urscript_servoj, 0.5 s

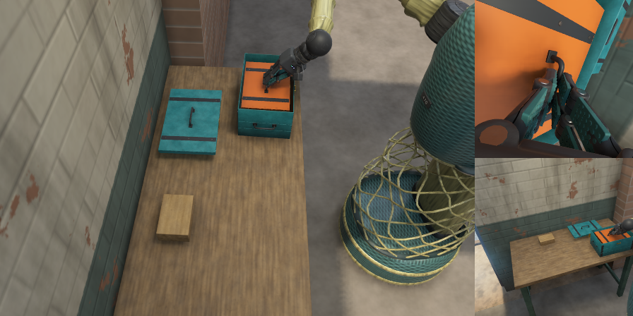R joints 109 60 63 136 46 77 6, 664 -252 154, 66 -14 -74, 72 -15 68, 6. Torso joints 573. Camera 902 853 1191, -6 -59 -81, -99 11 0
servoj([1.9086, 1.0528, 1.0986, 2.3771, 0.7951, 1.3411, 0.1113])
rq_move(241)
set_torso([0.573])

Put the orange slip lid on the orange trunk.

servoj([1.8936, 1.0473, 1.0875, 2.3758, 0.7716, 1.3419, 0.1329])
rq_move(254)
